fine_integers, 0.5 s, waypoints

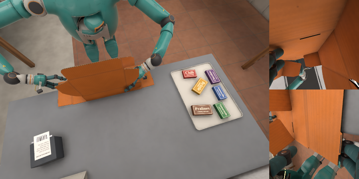R 376 -277 22, 1 78 -62, 0 -62 -78, 62, tips 0 -40 145, 12 39 146, -12 38 146. L 499 113 46, 16 -87 -46, 95 0 32, 111, tips 0 65 146, 12 -64 147, -12 -64 147. Base. Camera 862 90 753, -39 9 -92, 26 96 -1
37618,-27664,2206,-22403,17,-126,6163,0,-4015,14521,1152,3886,14636,-1152,3829,14618,49862,11336,4553,16300,13459,-6239,11150,0,6493,14559,1152,-6373,14691,-1151,-6360,14652,0,0,0

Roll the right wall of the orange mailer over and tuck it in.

38382,-26491,6016,-21960,35,-144,6189,0,-4012,14508,1152,3894,14638,-1151,3801,14640,49641,11400,3584,16291,13497,-6265,11115,0,6293,14623,1152,-6675,14591,-1151,-6399,14643,7,-23,0
